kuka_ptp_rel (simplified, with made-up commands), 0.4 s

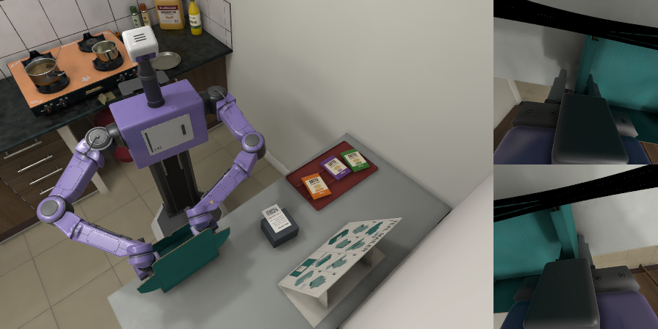R joints 69 56 96 98 -75 -96 65, 514 -269 16, 2 0 -100, 12 -99 0, 13. L joints 86 9 78 81 -63 -97 108, 482 -24 34, -2 8 -100, 10 -99 -8, 36. Torso joints 752. Base. Camera 1041 -155 1215, -54 31 -78, 50 87 -1

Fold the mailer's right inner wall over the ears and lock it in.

R: PTP_REL {A1 0.23, A2 -5.87, A3 0.67, A4 -3.25, A5 0.12, A6 -1.98, A7 2.94}
R: GRIP(4.1)
L: PTP_REL {A1 6.80, A2 8.51, A3 3.43, A4 8.84, A5 8.04, A6 -6.98, A7 1.46}
SET_base({forward 0.0, left 0.0, turn_left -0.05})
